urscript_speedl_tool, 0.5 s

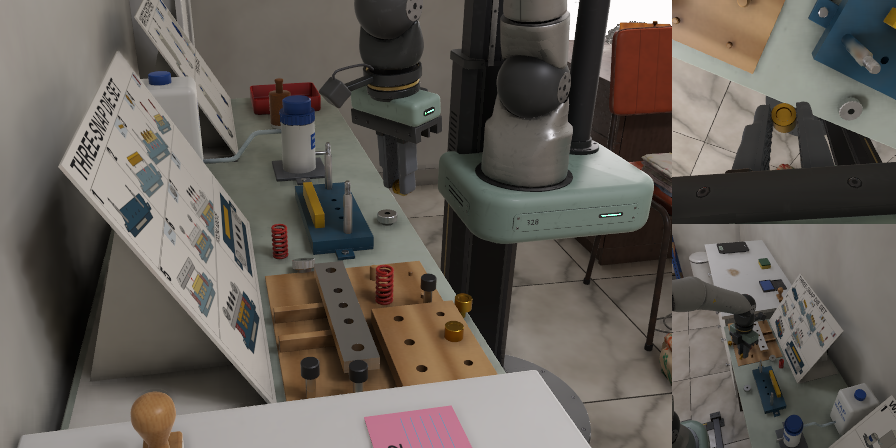R 77 340 834, 9 99 8, -66 0 75, 18. Camera 421, -1 43 90, 100 1 0

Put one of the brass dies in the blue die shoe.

speedl(in_tool([-0.001, 0.049, -0.049, 0.00, 0.46, 0.46]), a=5)
rq_move(254)
